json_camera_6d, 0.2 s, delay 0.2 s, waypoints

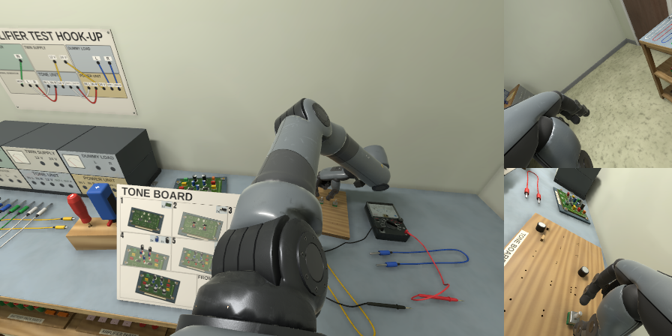R 266 98 821, -4 81 59, -80 -38 46, 11, tips 17 27 124, 25 66 125, 6 44 75, -13 40 66. L -531 338 -87, 0 81 58, 99 7 -10, 96, tips 17 13 122, 29 -106 123, 6 -107 125, -18 -107 121. Base. Head -83 35. Camera 608, 0 -81 -58
{"right": {"position": [0.266, 0.098, 0.821], "rotation": [-0.592, 0.453, -0.666, -0.805, -0.376, 0.459], "gripper": 0.011, "thumb": [0.017, 0.027, 0.124], "index": [0.025, 0.066, 0.125], "middle": [0.006, 0.044, 0.075], "ring": [-0.013, 0.040, 0.066]}, "left": {"position": [-0.531, 0.338, -0.087], "rotation": [0.121, -0.576, 0.808, 0.993, 0.070, -0.098], "gripper": 0.096, "thumb": [0.017, 0.013, 0.122], "index": [0.029, -0.106, 0.123], "middle": [0.006, -0.107, 0.125], "ring": [-0.018, -0.107, 0.121]}, "base": [0.000, 0.000, 0.000], "head": [-1.450, 0.619]}

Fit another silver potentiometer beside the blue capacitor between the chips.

{"right": {"position": [0.264, 0.117, 0.834], "rotation": [-0.592, 0.454, -0.666, -0.805, -0.375, 0.460], "gripper": 0.012, "thumb": [0.017, 0.026, 0.124], "index": [0.025, 0.066, 0.125], "middle": [0.006, 0.044, 0.075], "ring": [-0.013, 0.040, 0.066]}, "left": {"position": [-0.532, 0.338, -0.087], "rotation": [0.121, -0.576, 0.808, 0.993, 0.070, -0.099], "gripper": 0.096, "thumb": [0.017, 0.013, 0.122], "index": [0.029, -0.106, 0.123], "middle": [0.006, -0.107, 0.125], "ring": [-0.018, -0.107, 0.121]}, "base": [0.000, 0.000, 0.000], "head": [-1.432, 0.618]}
